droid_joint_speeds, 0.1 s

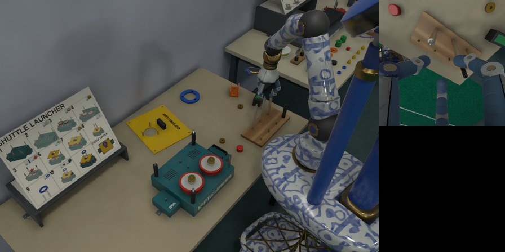R joints 12 25 -10 115 8 41 48, 442 -143 964, 0 2 -100, 24 -97 -2, 42, tips 0 -29 146, 25 14 146, -25 15 146. Torso joints 586. Base. Camera -353 924 2022, 56 -44 -70, -62 -78 0

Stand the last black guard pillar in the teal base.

[0.64, 0.15, 0.00, -0.26, 0.05, 0.09, -0.93, 0.70, 0.000, 0.000, 0.000, 0.000, 0.000, 0.000, 0.000, 0.000, 0.000, 0.000, 0.000, 0.000, 0.00]
